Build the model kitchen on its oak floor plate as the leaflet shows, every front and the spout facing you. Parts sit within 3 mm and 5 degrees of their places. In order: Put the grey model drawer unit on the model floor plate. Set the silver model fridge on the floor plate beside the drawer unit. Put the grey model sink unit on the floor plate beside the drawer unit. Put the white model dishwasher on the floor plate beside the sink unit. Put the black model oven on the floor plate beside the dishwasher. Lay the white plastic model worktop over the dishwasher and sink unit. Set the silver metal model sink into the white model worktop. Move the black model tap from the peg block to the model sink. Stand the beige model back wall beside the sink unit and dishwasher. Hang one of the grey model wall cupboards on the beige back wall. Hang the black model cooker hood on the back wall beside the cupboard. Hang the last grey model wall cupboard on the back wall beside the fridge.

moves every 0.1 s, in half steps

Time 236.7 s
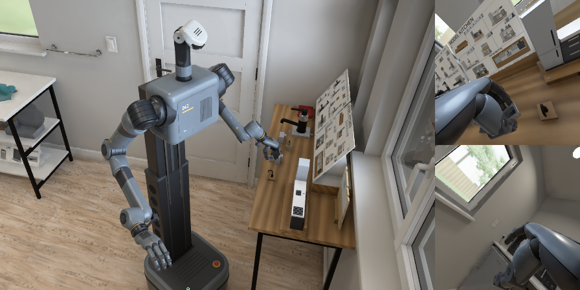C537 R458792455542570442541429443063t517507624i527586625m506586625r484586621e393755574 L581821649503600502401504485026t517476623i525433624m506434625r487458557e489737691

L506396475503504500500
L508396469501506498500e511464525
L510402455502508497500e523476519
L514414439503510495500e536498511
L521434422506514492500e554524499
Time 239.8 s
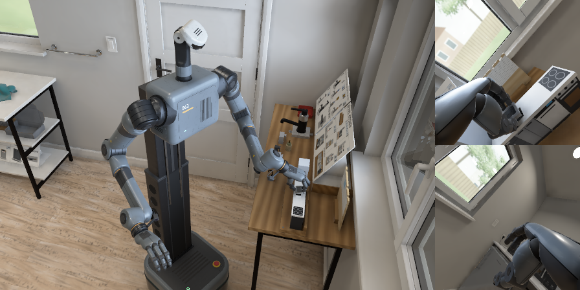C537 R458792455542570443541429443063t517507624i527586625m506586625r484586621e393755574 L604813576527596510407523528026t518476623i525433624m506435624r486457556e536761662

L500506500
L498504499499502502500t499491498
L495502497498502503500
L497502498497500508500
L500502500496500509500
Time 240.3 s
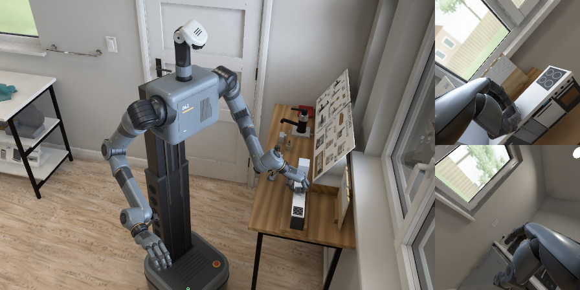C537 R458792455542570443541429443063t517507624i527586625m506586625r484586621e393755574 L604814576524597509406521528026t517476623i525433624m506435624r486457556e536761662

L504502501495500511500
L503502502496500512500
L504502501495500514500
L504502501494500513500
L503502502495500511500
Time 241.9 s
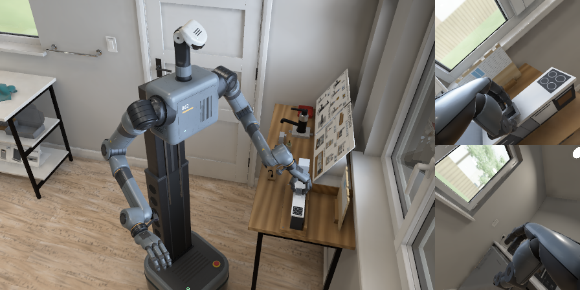C537 R457792455542570443541429443063t517507624i527586625m506586625r484586621e393755574 L605816576502600500404502527026t517477623i525434624m506435624r486457556e539759663

hold
hold
Lt501494499i500502499m500503499
Lt500499500i500501500m500501500
Lt500501500i500499500m500499500
Lt500502500i500498500m500498500
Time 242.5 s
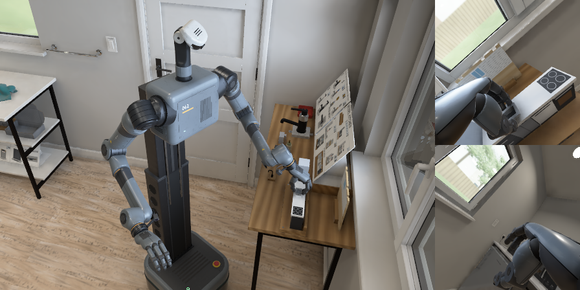C537 R458792455542570443541429443063t517507624i527586625m506586625r484586621e393755574 L605816576503600500404503527028t517478623i525433624m506434624r486457556e539759663

Lt500502500i500497500m500498500
Lt500502500i500497500m500497500
Lt500503500i501495500m500494500r500501503
Lt500502500i500495500m500494500r500501505
Lr500501505
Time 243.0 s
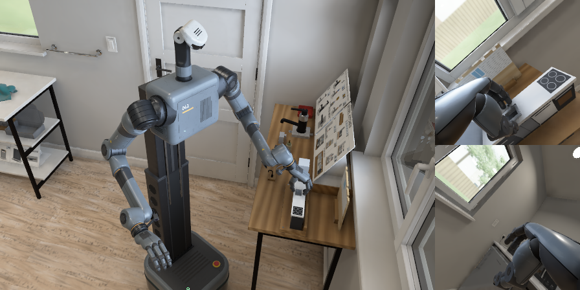C537 R458792455542570443541429443063t517507624i527586625m506586625r484586621e393755574 L605816576503600500404503527036t517481623i526428624m506429624r486457557e539759663

Lr500501505
L500490500m500499500r500501505
L500466500r500501504
L498446506502504501500r500501503
L495436514505510506500r500501502
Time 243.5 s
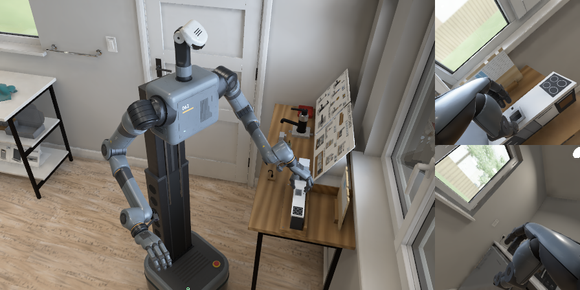C537 R458792455542570443541429443063t517507624i527586625m506586625r484586621e393755574 L605810577502600500404502528039t517481623i526426624m506426624r487459565e540758664

L493434524507516510500t500496500i500504500m500504500
L488438534511524513500t500495500
L487450540512530514500i500504500m500505500
L484464540511532515500t500496500i500504500m500505500
L482476539511534515500t500497500i500504500
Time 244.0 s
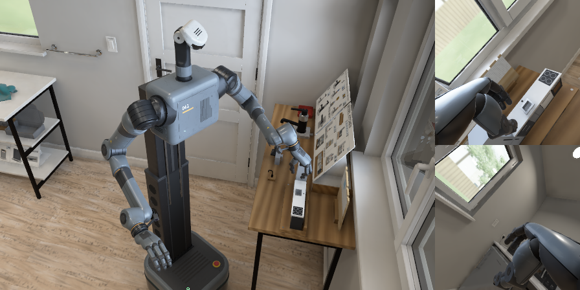C537 R458792455542570443541429443063t517507624i527586625m506586625r484586621e393755574 L602795586493599509413489548029t517476623i526430624m506431624r487460567e545748675

L482488539510534514500t500497500e513450541
L483496537505534513500i500501500
L482500536504536512500t500501500
L481500533502536511500t500499500
L482500532500536510500t500495499i500502499m500502499r500500499
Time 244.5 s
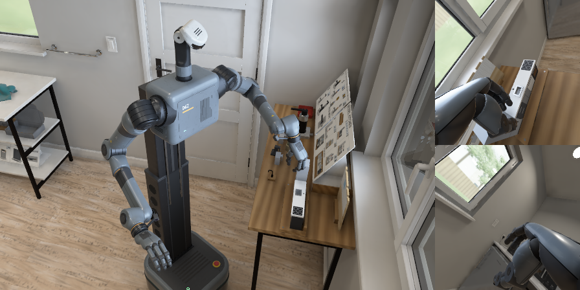C537 R458792455542570443541429443063t517507624i527586625m506586625r484586621e393755574 L597794596486597518435477573025t517475623i525433624m506433624r487460567e546736684

L482500529497536508500t500499500i500499500m500500501r500499500
L481498526495536507500t500497500i500501500m500502500r500500499
L481498523495536504500t501494499i500503500m500503499r500500497
L481500523493536503500t500501501i500500501m500499500r500500501
L482500522490534503500
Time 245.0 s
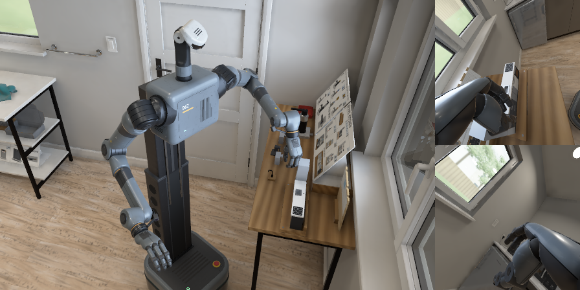C537 R458792455542570443541429443063t517507624i527586625m506586625r484586621e393755574 L592793603488598519465478591017t517469623i525435624m506436624r487460565e544727691

L483500517487534501500m500498501r500500502
L482502514487534498500t500502500
L484506513487534498500
L485514511485534497500
L485528507485534494500
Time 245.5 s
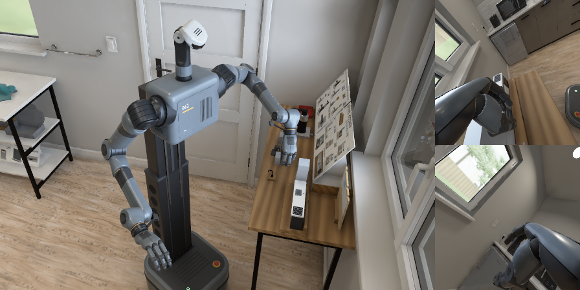C537 R458792455542570443541429443063t517507624i527586625m506586625r484586621e393755574 L588794606493599510492489599023t517473624i525433625m506434625r487460567e540723695

L485540504483532493500
L486540502485528494500
L490534503488520496500
L494518501492510497500
hold
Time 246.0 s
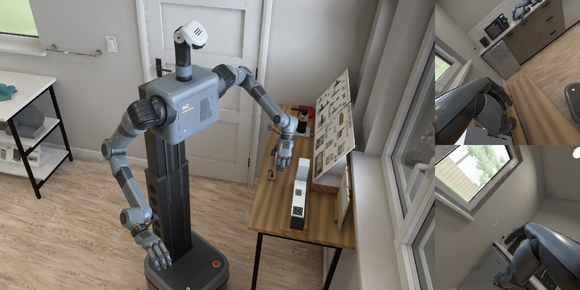C537 R458792455542570443541429443063t517507624i527586625m506586625r484586621e393755574 L585803607500600497516503599023t517473624i525433625m506434625r487460567e538727695

hold
hold
B500500503
B500500515
B500500534
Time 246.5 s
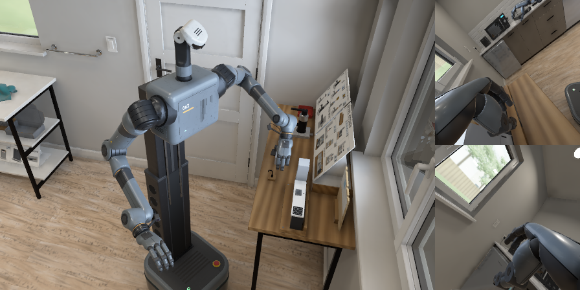C537 R459792455542570443542429443063t517507624i527586625m506586625r484586621e393755573 L585803608500600497515503599023t517473624i525433625m506434625r487460567e536727696

R502500501 L500500503 B500500552
R503498502 B500500559
B500500555
B500500541
B500500522
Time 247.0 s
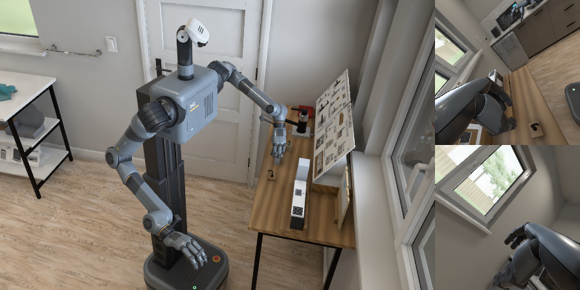C537 R488792458552570452552429452063t517507624i527586625m506586625r484586621e401755561 L582803632500600497496503600023t517473624i525433625m506434625r487460567e518727708

R498502496
R495502497 L501500496
hold
hold
hold
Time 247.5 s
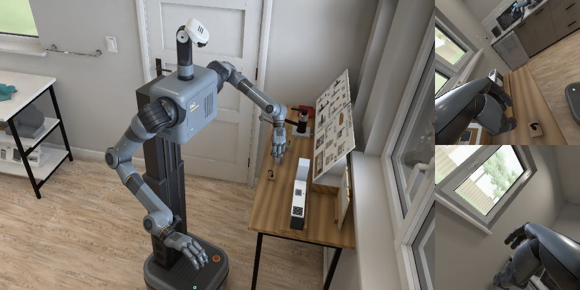C537 R489792457553570452552429453063t517507624i527586625m506586625r484586621e401755560 L581803632501600497495503600023t517473624i525433625m506434625r487460567e517727708

hold
hold
L500504500
L498524499
L498546499
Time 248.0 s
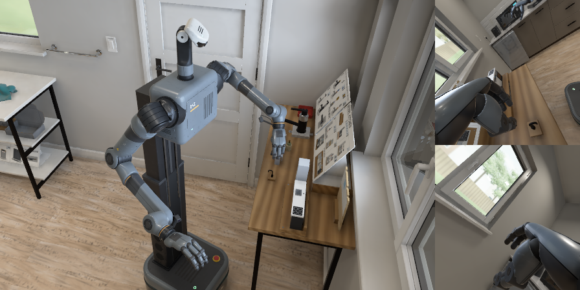C537 R488792457553570452552429453063t517507624i527586625m506586625r484586621e401755560 L581807632500600497496503600023t517473624i525433625m506434625r487460567e517728708

L500562500
L502568501
L500560500
L498546499
L498526499
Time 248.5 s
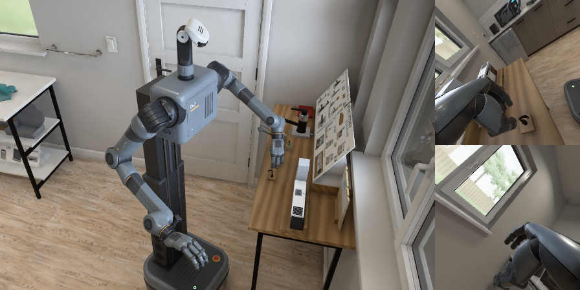C537 R489792458553570452552429453063t517507624i527586625m506586625r484586621e401755560 L581822632500600497495503600023t517473624i525433625m506434625r487460567e518735704

L500510500
hold
hold
hold
L500520500500502500500
L501542498
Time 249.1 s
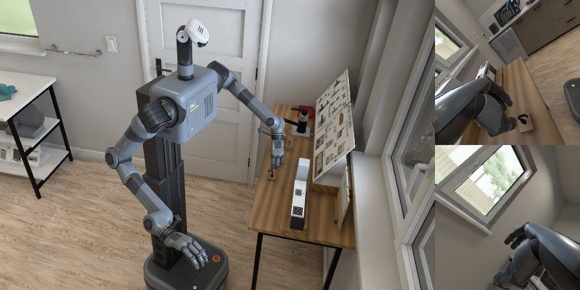C537 R489792458553570452552429453063t517507624i527586625m506586625r484586621e401755560 L581823632501600497496503600023t517473624i525433625m506434625r487460567e519737703

L501550498
L501548498502502501500
L500544500
L500540500
L500534500
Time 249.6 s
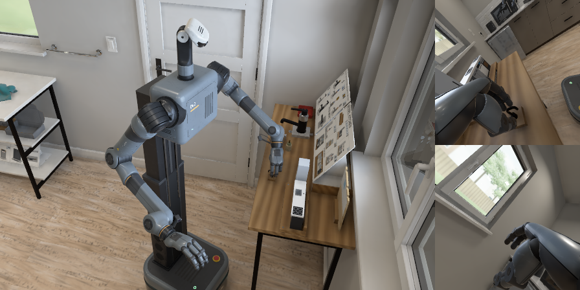C537 R489792458553570452552429453063t517507624i527586625m506586625r484586621e401755560 L582837632499600498497502600023t517473624i525433625m506434625r487460567e521743697

L500528500
L500516500
hold
hold
Lt500497500i500505500m500503500
Lt500494500i499507500m500505500
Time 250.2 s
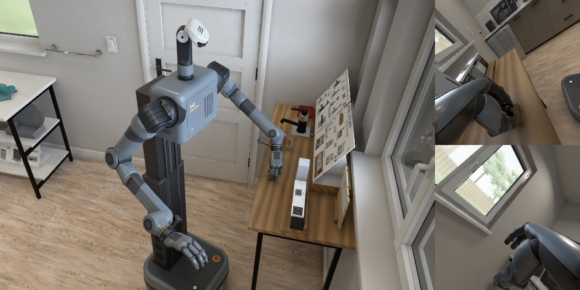C537 R489792457553570452552429453063t517507624i527586625m506586625r484586621e401755560 L581841632500600498497502600022t517473624i525434625m506434625r487460567e521745696

Li499507499m500505500
Lt500500499i500502499m500505500
Lt500500499m500505500
Lm500505500
Lm500505500
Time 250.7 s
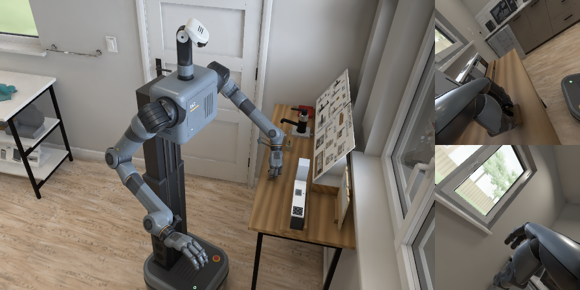C537 R489792457553570453552429453063t517507624i527586625m506586625r484586621e401755560 L581841632500600498497502600017t516472624i525436625m506442625r487460567e521745696

Lm500505500
Lm500505500
Lt501496499i500504499m500500499
Lt501493499i500505499m500500499r500500497
hold
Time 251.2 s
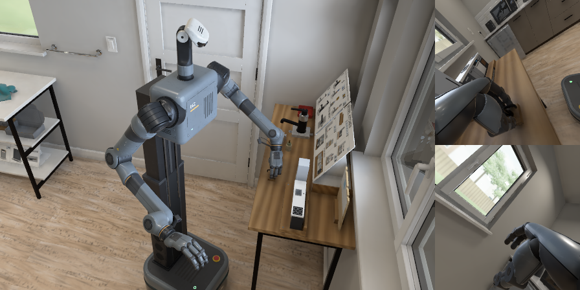C537 R489792457553570452552429453063t517507624i527586625m506586625r484586621e401755560 L581841632500600498497502600014t517472623i525436625m506447624r487460566e521745696

Lr500500497
Lr500500497
Lr500500497
L500496500
L498474499r500499499
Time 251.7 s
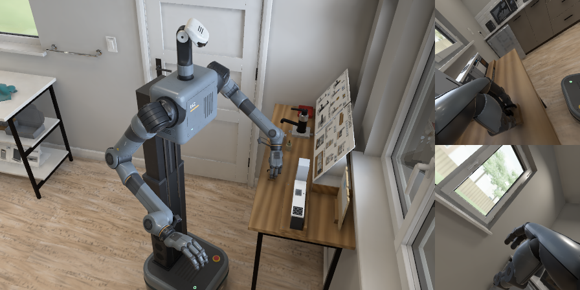C537 R489792457553570452552429453063t517507624i527586625m506586625r484586621e401755560 L581841632500600498497502600013t516471624i525436625m506447624r487460561e521745696

L496448495
L494430488t500495499i500503499m500503499
L488426482501502498500t499501501i500501500m500501501r500501506
L492450484t499499501i500503501m500501501
L496484492t500498501
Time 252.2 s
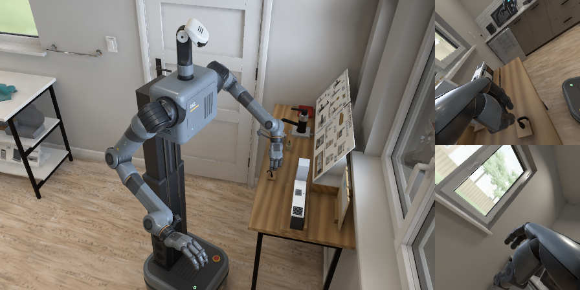C537 R488792458553570452552429453063t517507624i527586625m506586625r484586621e401755560 L579825629501600499498501600004t517465623i525442624m506448624r487460565e519738702

Lt500496500i500504500m500501500
L502500501t500499500m500496500
L500498503501504496500t500506500i501493500m500489500
L498494506503512490500t500511500i501488500m500486500
L499492509503518485500t500509500m500489500
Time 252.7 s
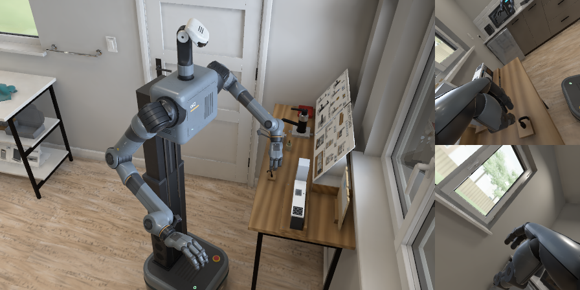C537 R489792458553570452552429453063t517507624i527586625m506586625r484586621e401755560 L580824630504600499502500600012t517468623i525439625m506439624r487460567e519737703

L499492512504522481500
L499494512503520482500
L500494510502514487500
L501496506503510492500
L500498503
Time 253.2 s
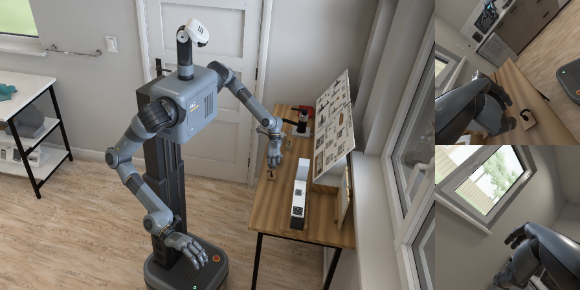C537 R489792458553570452552429453063t517507624i527586625m506586625r484586621e401755560 L580822632517598500517496598023t517473623i525433625m506433624r487460567e518733705

L500498500501502498500
hold
hold
L500528500498500499500
L501556498
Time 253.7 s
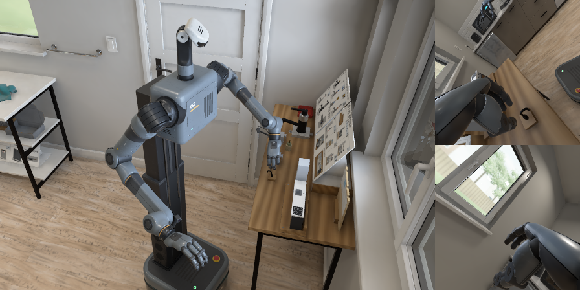C537 R489792457553570452552429453063t517507624i527586625m506586625r484586621e401755560 L580823632518598501518496598023t517473623i525433625m506433624r487460567e518734704

L501562498500502500500
L501554498500502500500
L501548498
L500540500
L500522500
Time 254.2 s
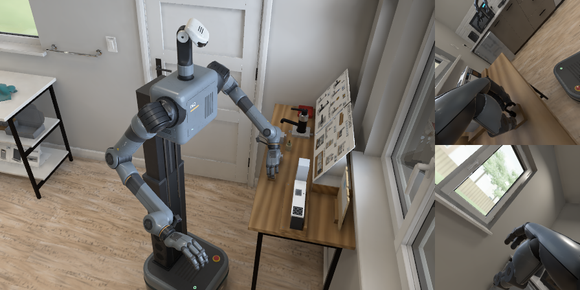C537 R489792457553570453552429453063t517507624i527586625m506586625r484586621e401755560 L581838632518598500519497598023t517473623i525433625m506433624r487460567e520742699

L499508502
hold
Lt500497500i500503500m500502500
Lt500495500i500505500m500504500
Lm500504500
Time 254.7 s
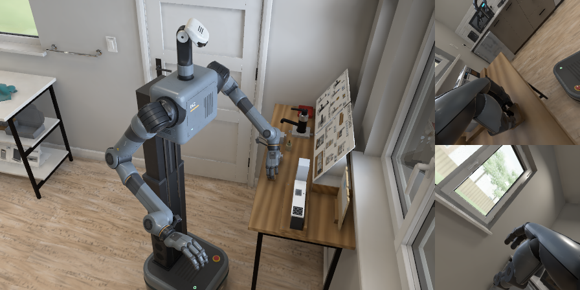C537 R489792457553570452552429453063t517507624i527586625m506586625r484586621e401755560 L580840632518598500519497598018t517469623i525435625m506436624r487460567e520742698

Lt500496500i500500499m500505500
Lt500496500m500505500
Li500497500m500505500
Lt500496500m500505500
Lt500496500i500498500m500505500
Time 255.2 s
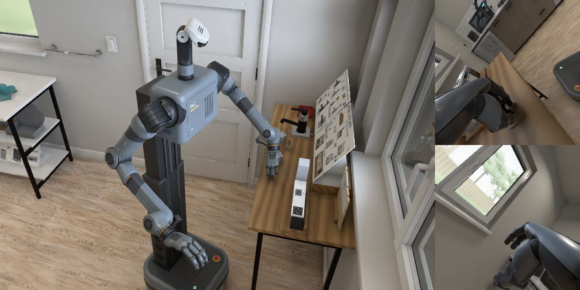C537 R489792458553570452552429453063t517507624i527586625m506586625r484586621e401755560 L580840632519598500519496598010t517465624i525434624m506443625r487460567e520742699

Lt500501500i500499500m500502500
Lt500497499i500501500m500501499r500500499
Lt501495498i500503500m500501498r500500497
Lt501494498
Lm500503499r500500497
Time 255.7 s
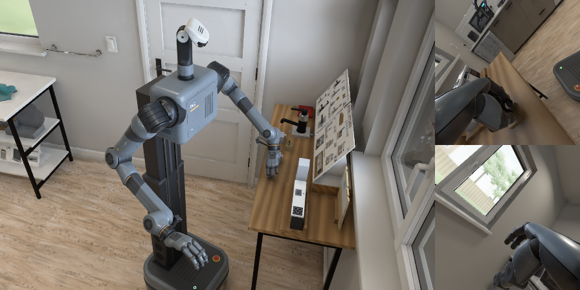C537 R489792458553570452552429453063t517507624i527586625m506586625r484586621e401755560 L580840632519598500519496598007t517463623i525436624m506443624r487460564e520742699

Lt500497499i500501500r500500497
Lt500496499r500500497
Lr500500497
Li500501500r500499498
L500486500t501491497i500503499m500504498r500499498
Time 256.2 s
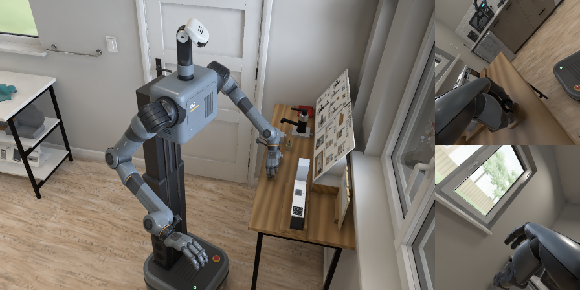C537 R489792458553570452552429453063t517507624i527586625m506586625r484586621e401755560 L580840632518598500519496598006t517463623i525437624m506444624r487459560e520742699

L498460499t501487496i500505499m500507497
L497438493t501487496r500499498
L492430487i500503499
L487422476499500502500t500497499r500499498
L482414463499502502500t500496498i500502499
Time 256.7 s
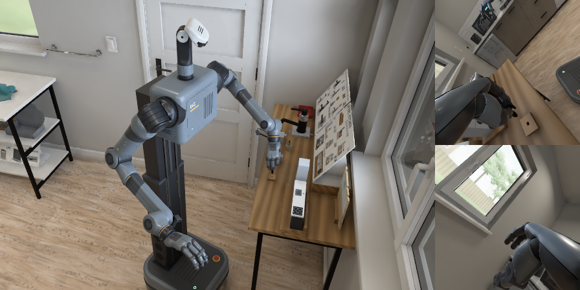C537 R488792458553570452552429453063t517507624i527586625m506586625r484586621e401755560 L579824629518598500519497598000t518453620i525441623m506449622r487458557e519735704

L480412449498502503500t500495498i500503499m500503499r500499499
L484412440498502503500t501493497m500504498
L499428428498504503500i500504499
L523458416500506503500t501493497m500504498
L541482404500506503500t500496499i500502500m500503499e569552444
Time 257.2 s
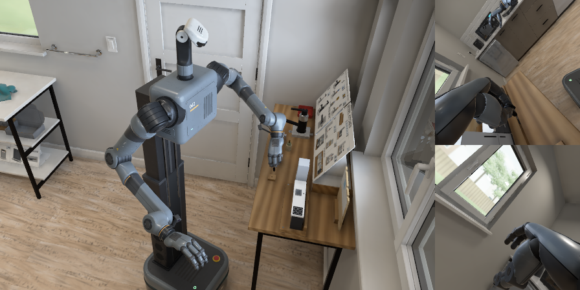C537 R488792458553570452552429453063t517507624i527586625m506586625r484586621e401755560 L579804609516599498523498597000t519452620i525442623m506449622r486457556e526734703

L549494400500506503500t500498499i500501500m500502499e573558429
L552498402502506501500t500496499m500503499
L556496405503508500500t500494497i500503499m500504498
L564494413503506500500
L576490424503506500500t500493497i500504499m500505498
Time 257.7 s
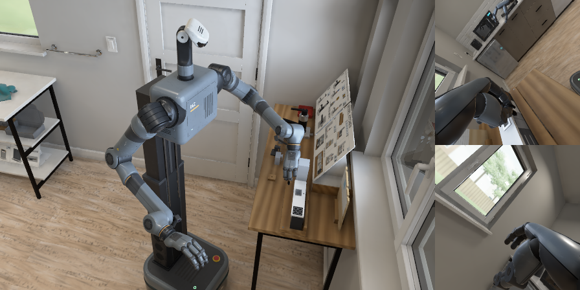C537 R488792457553570452552429453063t517507624i527586625m506586625r484586621e401755560 L594803584514599500528496596000t519451620i525442623m506450622r486457556e546745681

L582498436502506497500
L577512447502504497500
L556528466
L531542488t500493497i500504499
L509540501
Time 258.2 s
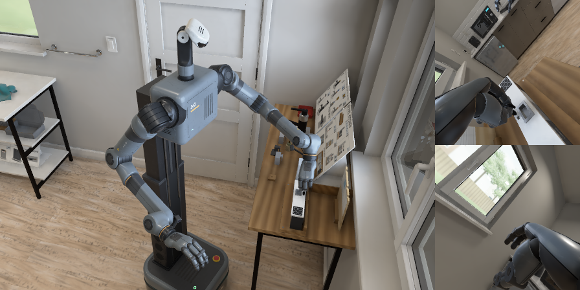C537 R489792457553571453552429453063t517507624i527586625m506586625r484586621e401755560 L609810574515599502531494595000t518451620i524442623m506451622r486457556e557747663

L502520504
L500506503t500498499i500502499m500502499
L500506503501500498500t500496499i500503499m500503499
L502506501t501494497i500505498m500504498
Lt500496498i500502499m500503498
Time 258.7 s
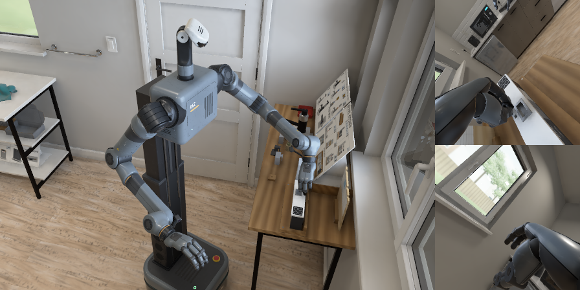C537 R489792457553570452552429453063t517507624i527586625m506586625r484586621e401755560 L609811574516599501531494595000t519451620i524443623m506451623r486457556e556748663

Lt500498499m500502499
Li500501500
hold
R514502508499498502500 Lt499502501i500499500m500501500
R539508521498492503500 Lt499501501
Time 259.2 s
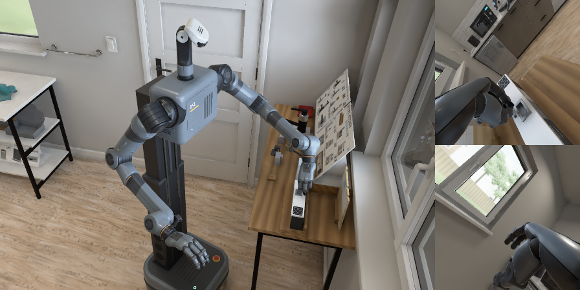C537 R491793459553571453553429454063t517507624i527586625m506586625r484586621e401755560 L609811574516599501531494595000t519452621i525442624m506451623r486457556e556748663

R563512535494486505500 Lt499498499i500502499m500502499
R563512535494486505500 Lt500495498i500503499m500503498
R537504521 Lt500494497i500505499
Lt500492497m500504498
R497500500 Lt500491496i500506498m500504498
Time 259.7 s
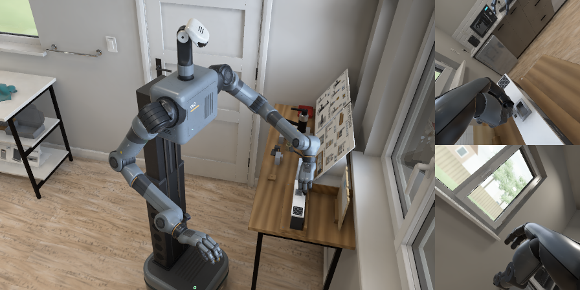C537 R501794464554571454558429460063t517507624i527586625m506586625r484586621e404757559 L609811574516599501531494595000t518451620i525441624m506451622r486457556e556748663

R498500499 Lt500496499i500504499m500502499r500499499
Lt499505502i500498501m500499501r500499498
Lt498508502i500496501m500498501r500501500
R505500503 Lt499502500i500499500m500501500r500501502
R526504516498496503500 Lt499496498i500503499m500503499
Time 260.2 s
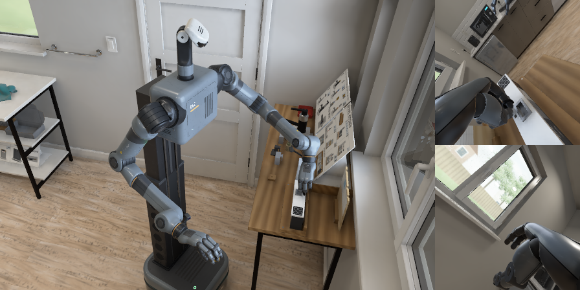C537 R501794464554571455558429460063t517507624i527586625m506586625r484586621e404757559 L609811574516599501531494595000t518454621i525441624m506451623r486457556e556748663

R549508528495490504500 Lt500494498i500505499m500504499r500500501
R573512539494484505500 Lt500492497i500505498m500504498
R586516549493482507500 Lt500491497i499506498r500500499
R592516550491480509500 Lt500490496i499507498m500504497
R593516552491480509500 Lt500494497i500504498m500502498r500499498
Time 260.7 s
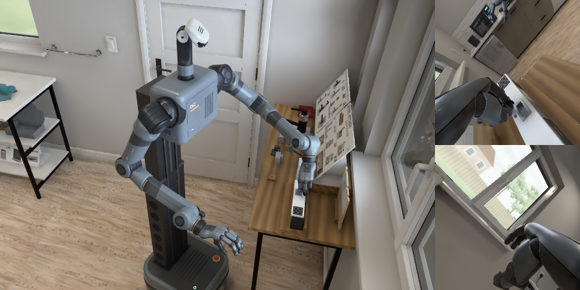C537 R520798475556571458567431473063t517507624i527586625m506586625r484586621e411762556 L609811574516599501531493595000t519451620i524443623m506452623r486457557e556748663

R592516553493480507500 Lt500497499i500502499m500502499
R592514553493480507500
R591514552493480507500 Lr500500501
R592516550493480507500 Lt499499500i500501500m500501499
R592516550493480507500 Lt499501500i500500501
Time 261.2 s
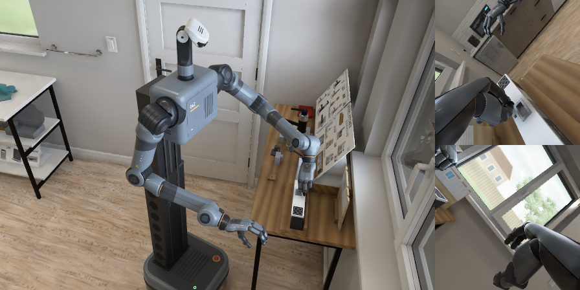C537 R548803490559572463576435493063t517507624i527586625m506586625r484586621e423768549 L609811574516599501531493595000t519451621i524443623m506452623r486456556e556748663

R592514553493480507500 Lm500501500
R592516553491480509500
R592516553493480507500 Li500501499
R592516553493480507500
R593514552493480507500
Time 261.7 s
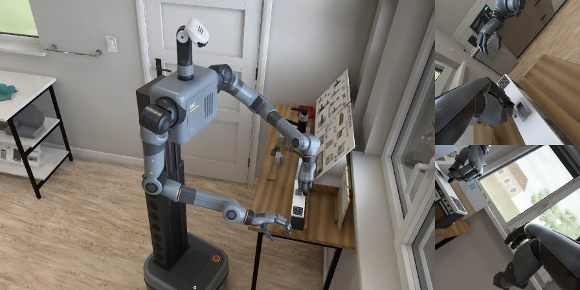C537 R571807503560574468579440511063t517507624i527586625m506586625r484586621e441771540 L609811574516599501531493595000t519452621i524444623m506452623r486456556e556748663

R592514550493480507500
R591516552493480507500
R592516553491480509500
R592514550491480509500
R582512546493482507500
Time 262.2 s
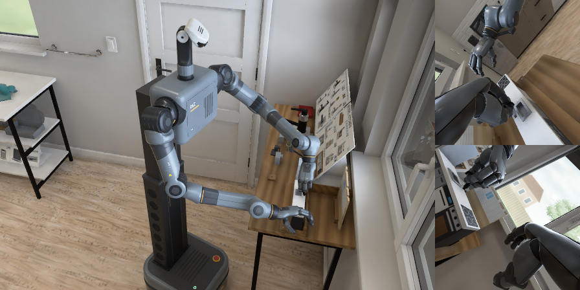C537 R598811518560576473580449532063t517507624i527586625m506586625r484586621e463768533 L609811574516599501531493595000t519452621i524444623m506452623r486456556e556748663

R570510540494486505500
R540506523498492503500
hold
R497500500
hold
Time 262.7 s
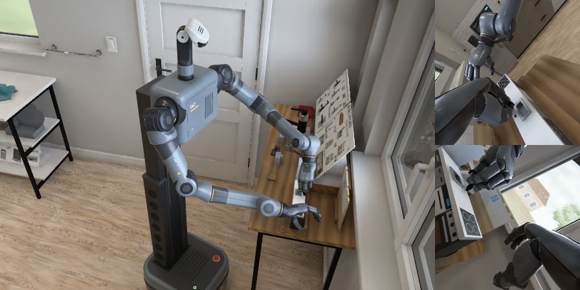C537 R605813522559576474579451537063t517507624i527586625m506586625r484586621e474765532 L609811575516599501531494595000t519452621i524444623m506452623r486456556e556748663

hold
L500498500
hold
L500496500
L500494500
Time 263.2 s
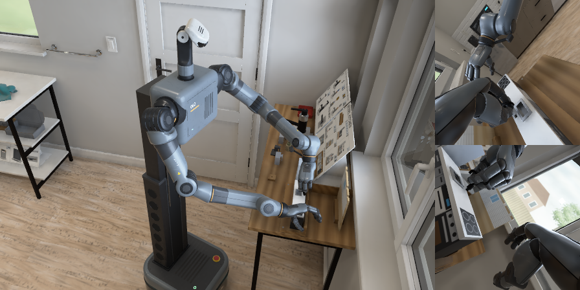C537 R606813522559576475579451536063t517507624i527586625m506586625r484586621e474765532 L609811574516599501531494595000t519452621i524444623m506452623r486456556e556748663

L500492500
L500494500
hold
hold
L497498500503490500500
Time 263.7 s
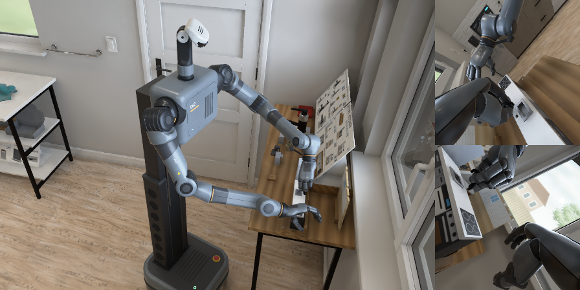C537 R606813522559576475579451536063t517507624i527586625m506586625r484586621e474765532 L610810575516599502530493595000t519452621i524444623m506452623r486456556e556747663

L496498502504482498500
L496500502504478498500
L496500502504478498500
L497500500505478496500
L499498502507480497500
